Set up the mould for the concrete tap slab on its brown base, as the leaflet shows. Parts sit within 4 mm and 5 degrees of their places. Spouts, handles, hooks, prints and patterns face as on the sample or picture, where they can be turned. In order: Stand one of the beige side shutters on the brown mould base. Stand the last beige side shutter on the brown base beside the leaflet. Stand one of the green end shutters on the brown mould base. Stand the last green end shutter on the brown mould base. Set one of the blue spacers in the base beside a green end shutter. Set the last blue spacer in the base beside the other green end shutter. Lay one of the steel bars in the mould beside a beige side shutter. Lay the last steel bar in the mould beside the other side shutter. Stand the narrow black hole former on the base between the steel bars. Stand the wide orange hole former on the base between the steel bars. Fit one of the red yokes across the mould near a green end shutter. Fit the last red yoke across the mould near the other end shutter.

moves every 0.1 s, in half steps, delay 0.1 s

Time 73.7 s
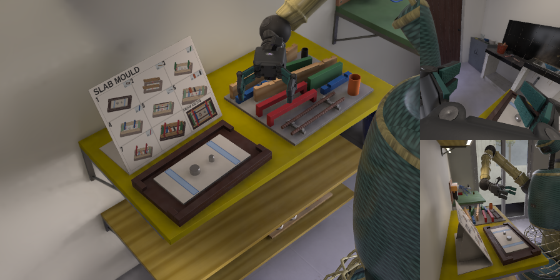C543 R516728530480522405402504522112e624648613

hold
B495500502
B482500506
B468500511
B457499515
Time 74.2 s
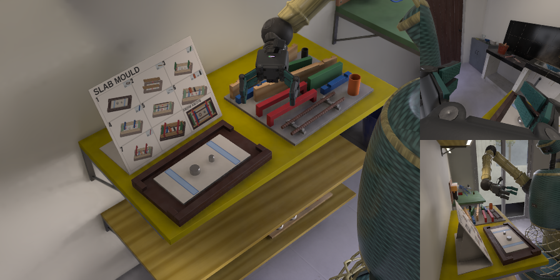C543 R520728523481522404402504520112e627648608

B452499518
B453499516
B462500512
B476500507
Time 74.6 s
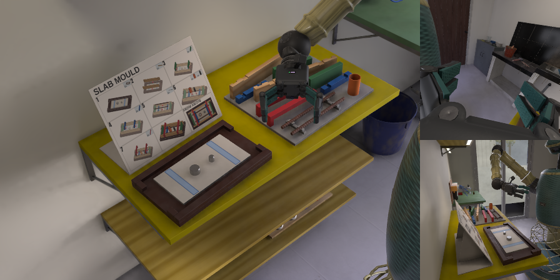C543 R533727505486523404401504515112e634648596

hold
hold
hold
hold
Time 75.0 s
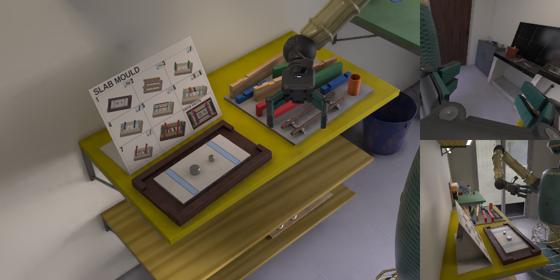C543 R533728503486522403401504515112e635648594

hold
hold
hold
hold
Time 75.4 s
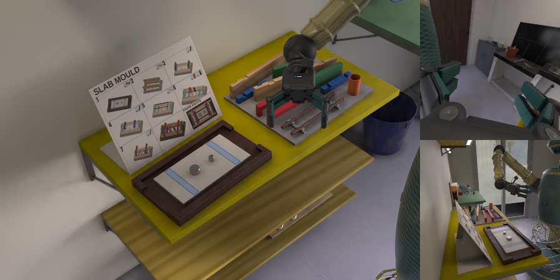C543 R534728503486522403401504515112e635648594

R501504514503504500500
R504512532506508500500
R508520560508514499500
R510528583513520498500
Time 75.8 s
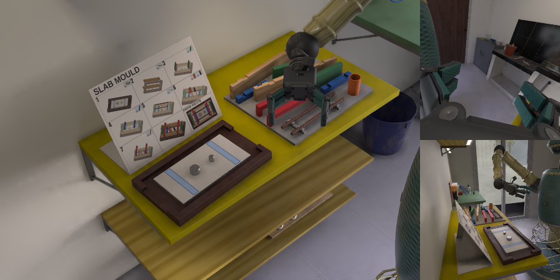C543 R534730511480526405402504521112e641647595

R511532594514522496500
R511534600517524496460
R511534603518524494460
R511534603517524493460
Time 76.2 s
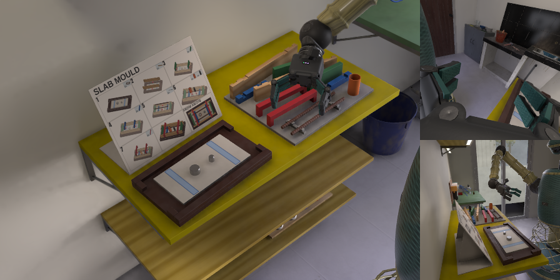C543 R537738533465537414408503539101e654646595

R510534601517526493460
R510536604515526492460
R511536603515524492467
R511536603515524492500
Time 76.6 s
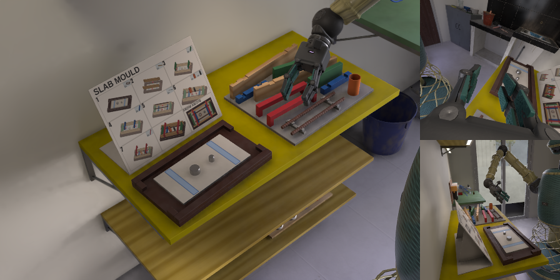C543 R540745556452547426417503556026e663644594

R510534604516526490500
R511534603515526489500
R510534604513524488500
R511536603513524488500
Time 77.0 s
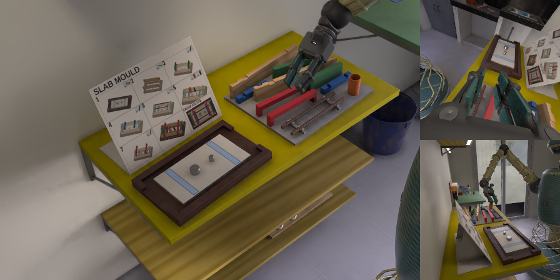C543 R542753579443558441429502570027e665642592

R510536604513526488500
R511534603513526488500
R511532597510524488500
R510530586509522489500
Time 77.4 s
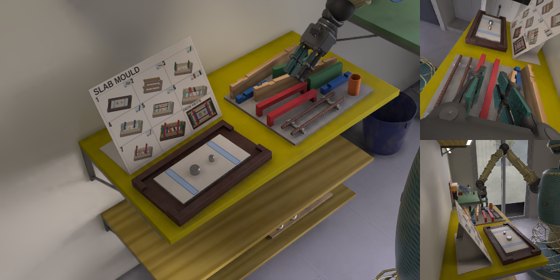C543 R545760602439567457444501583027e662641590

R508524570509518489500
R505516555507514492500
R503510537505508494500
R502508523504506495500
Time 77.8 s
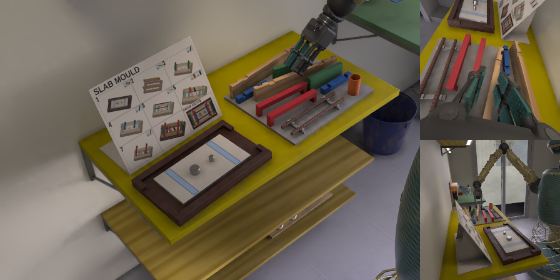C543 R547764614439572467452501588027e657640590

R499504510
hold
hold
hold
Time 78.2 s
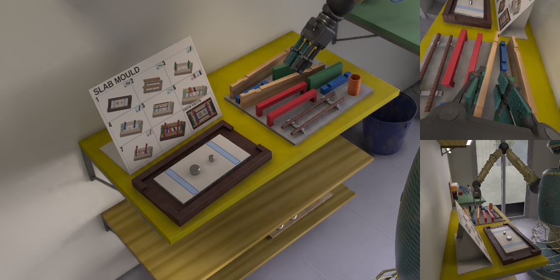C543 R547765616440573468454500589027e656640589

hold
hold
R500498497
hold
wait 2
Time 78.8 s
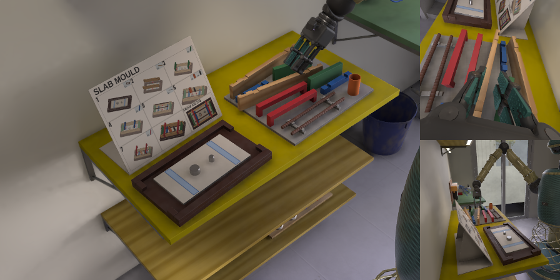C543 R546765615440573468454500589027e656640589

R495488496
R488476490500500500497
R469482475
R451498465502498501500
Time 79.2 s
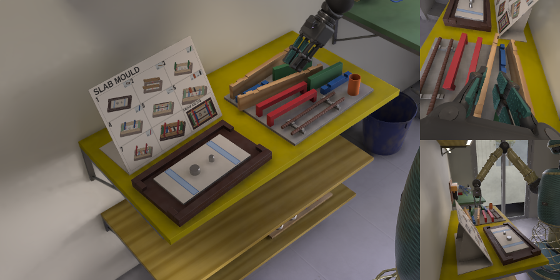C543 R543762613440573468454500589024e654638587

R448510465
R457512470
R470508477
R481506486
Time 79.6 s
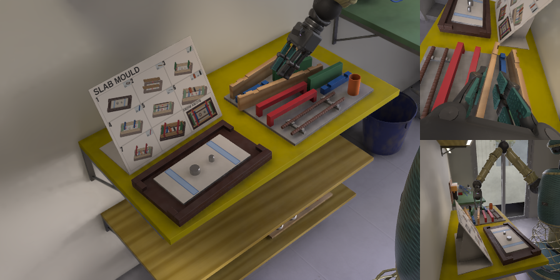C543 R534764606440573468453500588024e647639588

hold
hold
hold
hold
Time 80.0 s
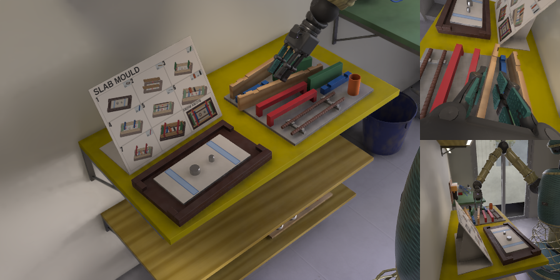C543 R533764606439573468453500588024e647639588

R500512500
R499526502
R499536502
R499540502
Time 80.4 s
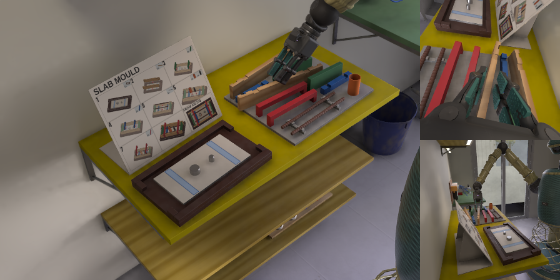C543 R533769606440573468453500588024e646642591

R500534500503500500500
R501526498503500500476
R501514498500500500500
R500506500
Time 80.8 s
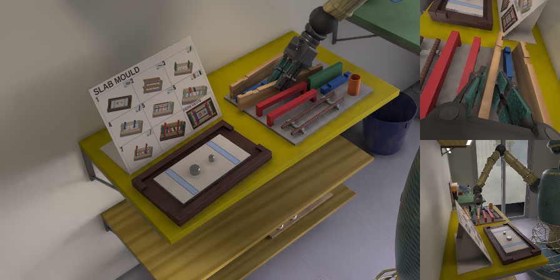C543 R533775606440573469453499588015e645646594

hold
hold
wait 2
R500488500
R498470499
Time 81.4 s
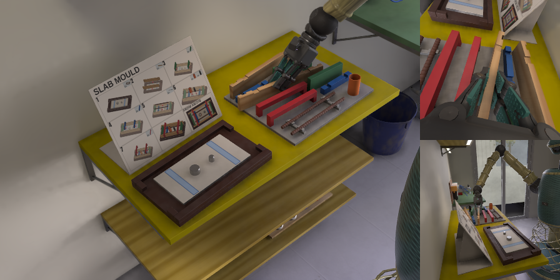C543 R533775606440573468453499588015e645645594

R497440492
R492418485
R482420466500496500500
R470434443500494500500
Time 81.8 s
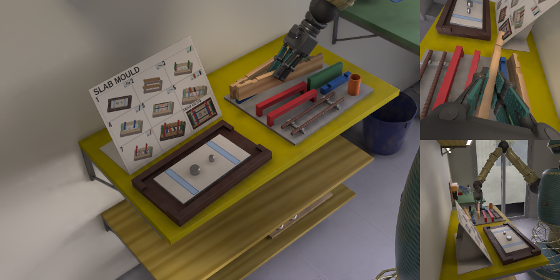C543 R531760602440573468452499588015e646636584

R459454425500494500500
R454468412500494500500
R451484407500494500500
R449492406500492500500
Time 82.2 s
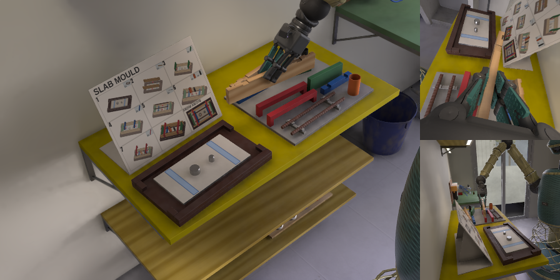C543 R521752584442574466448499586015e640630575

R451500404500492500500
R452506406500492500500
R451512407500492500500
R451514407500494500500
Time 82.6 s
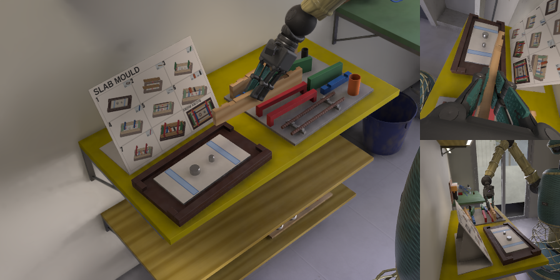C543 R510754563444574463443499582015e629629570

R451514407500494500500
R452516408500492500500
R451516410499492502500
R452516408499494502500
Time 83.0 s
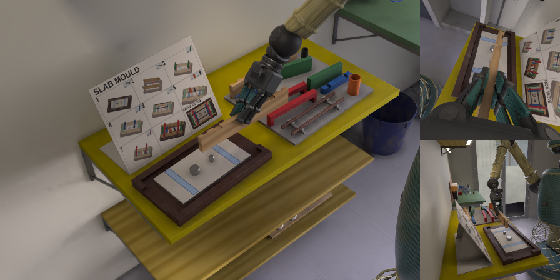C543 R499758542447574460439499579015e616630566

R452516408500494500500
R452516408500492500500
R454514415500492500500
R459512425500494500500
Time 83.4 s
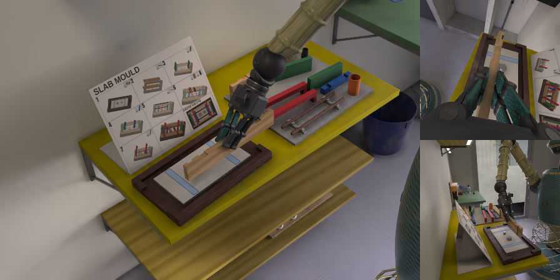C543 R489762522449575457435499576015e603633559

R467510440499496502500
R474508454499498502500
R484504470499498502500
R492500482500498500500
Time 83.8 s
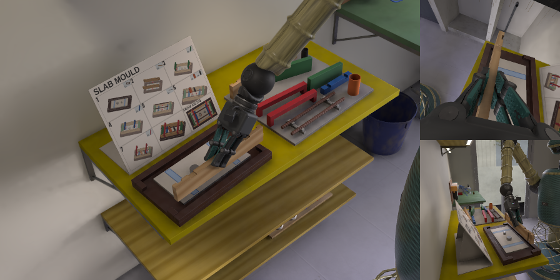C543 R483764511450574456433499574015e595635556

R497500492
hold
hold
hold
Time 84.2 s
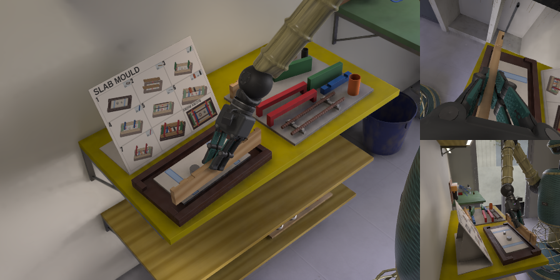C543 R483764510450575455432499574015e594635555

hold
hold
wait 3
R503516503
R506532505
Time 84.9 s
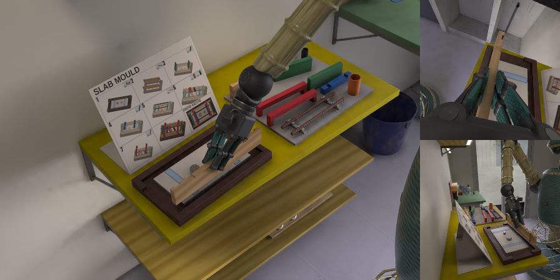C543 R483765510450575456432499574015e594636556

R505532504
R500518503
R500510500
R500508500
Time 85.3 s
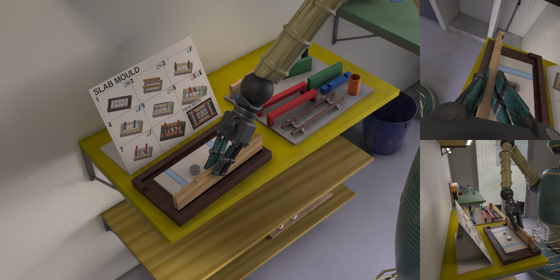C543 R484771511451575455432499574015e592640561

R500504494
R501500490
R501502493
R500506497
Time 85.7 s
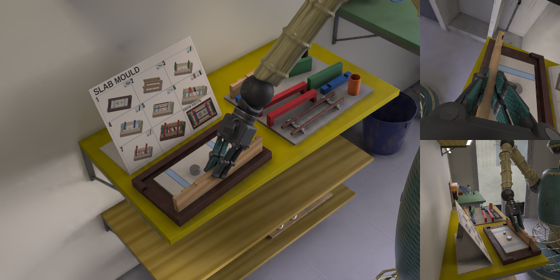C543 R484772510450575456433499574015e591641561

R500506500
R500504500
R500502500
R502502501499500502500
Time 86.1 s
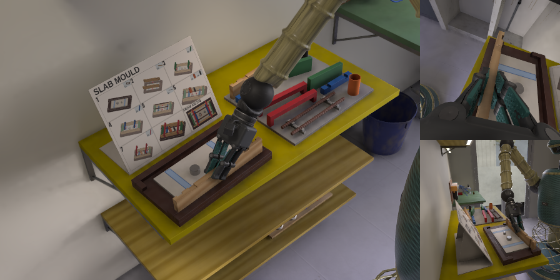C543 R483773510451575455432499574015e591642562

R502504501
R502504501
R500502500
hold
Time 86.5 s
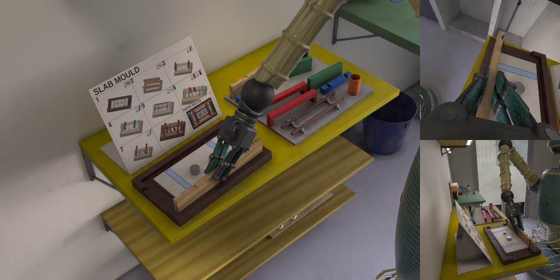C543 R484774510450574455432499574015e591644565

hold
hold
R500500500500500500510
hold
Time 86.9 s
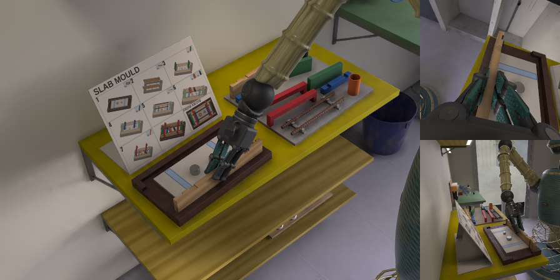C543 R484774510450574455432499574017e591644566

R500500500
hold
hold
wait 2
R500484500
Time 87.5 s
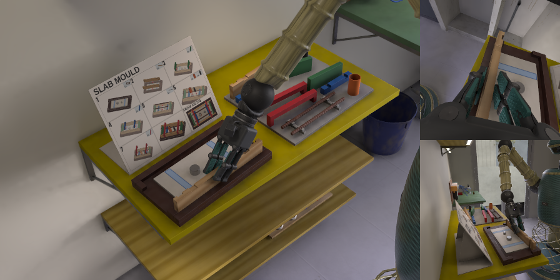C543 R484774510450574455432499574025e591644565

R500466500
R500444497
R501432498
R503436505500506500500
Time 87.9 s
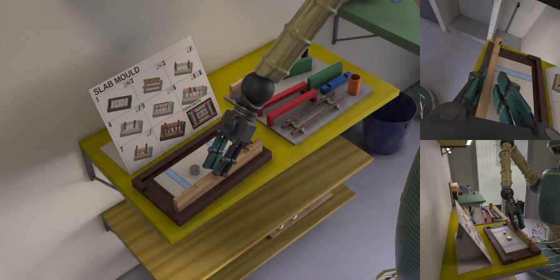C543 R484765510450574455432499574025e596635557

R504450517500514500500
R508464531498524499500
R513472543498532499500
R515480550499538502500
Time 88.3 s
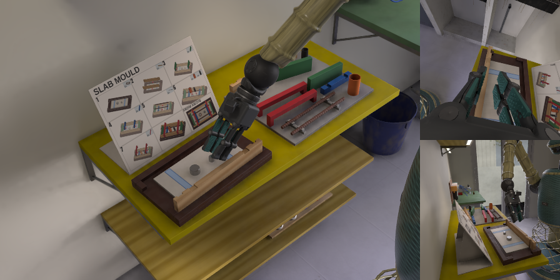C543 R485755515444574462443500582025e605628552

R514486554500542503503
R515492556500542500500
R517492554500542500500
R515494553500542500500
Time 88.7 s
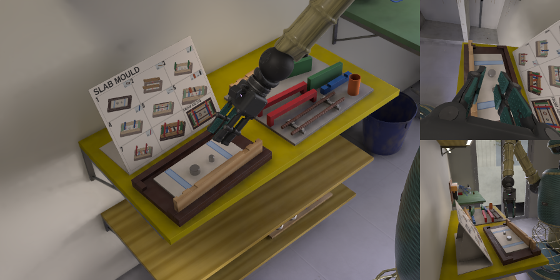C543 R488752528434573481472500596028e614627559

R515498556500542500500e524504524
R514498554502542501500e518504519
R515498553502542501500e514502515
R517500554500542500500e509500508
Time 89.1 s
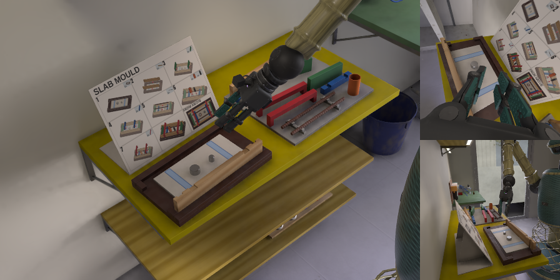C543 R492751540431572503503500600028e618628564

R515500556500542500500
R515500553500542500500
R515500553500542500500
R517502554501542498500
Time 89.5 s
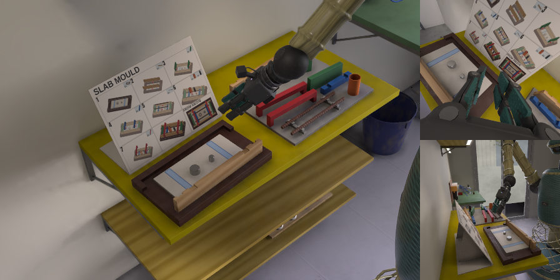C543 R496751552435572524535500594028e619628564

R517504554501542498500
R517502554502542501500
R517502554502542501500
R517502554501542498500e475492468
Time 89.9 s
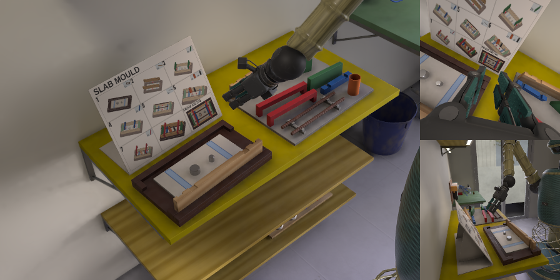C543 R500751565446572544563500578028e616627560

R515502553501542498500
R515502553502542501500
R518502555502542501500
R518502555501542498500
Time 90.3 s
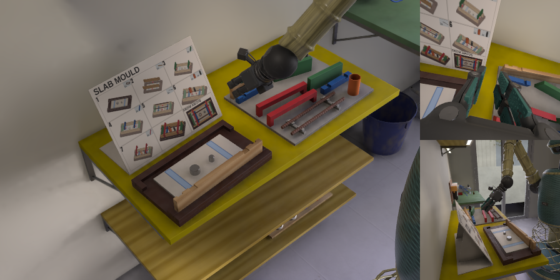C543 R504752576462571559584500554028e611627556

R517502554501542498500
R517502554500542500500
R517502554500544500500
R518502553503542500500
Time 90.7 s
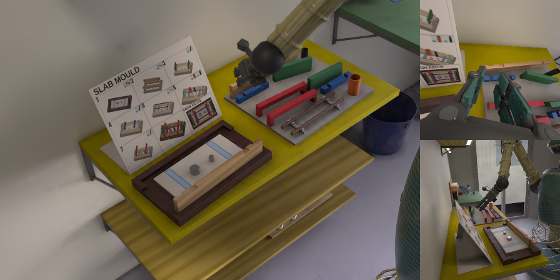C543 R508752589483571568597500525028e605629555

R518504553503542500500
R519504554501542498500
R519506554500542500500
R518508553500542500500
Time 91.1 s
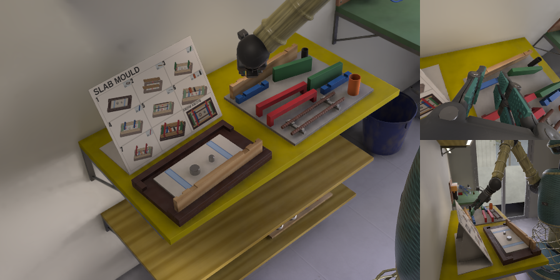C543 R512753600506571571600499493028e599633557

R518506553501542498500
R519508554501542498500
R519510554503540500500
R518514553503540500500
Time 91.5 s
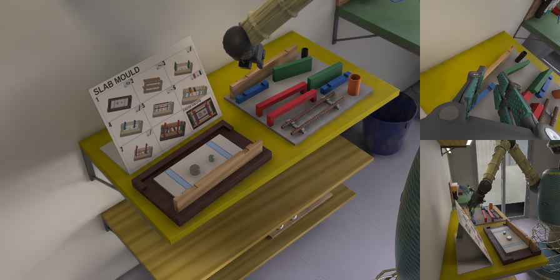C543 R516755612528570565592499461028e593640561

R518516550501540498500
R516518546501536498500
R514520539501530498500
R512522529500524500500
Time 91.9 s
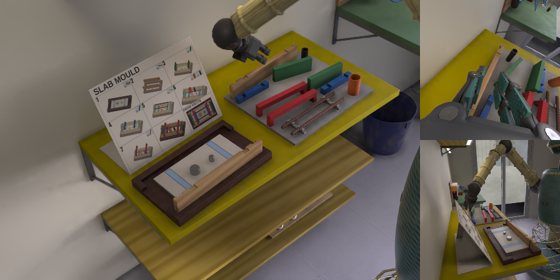C543 R520758623546569555577499437028e587648567

R509524523502518501500
R507522514502512501500
R502516504
R500510500
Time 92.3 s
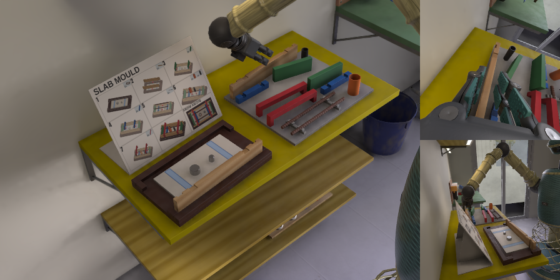C543 R521763627552570549569500427028e585652569

R500502500501500498500
hold
R500500500500500500500
hold
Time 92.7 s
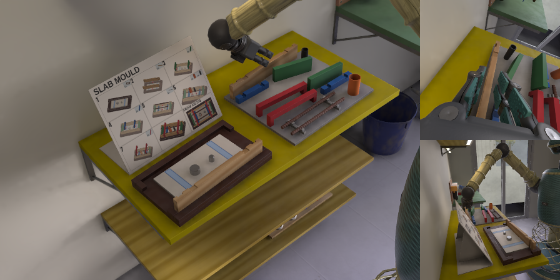C543 R521764627553569550569500427028e584653569

hold
hold
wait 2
R503504500498500499500
R506512500
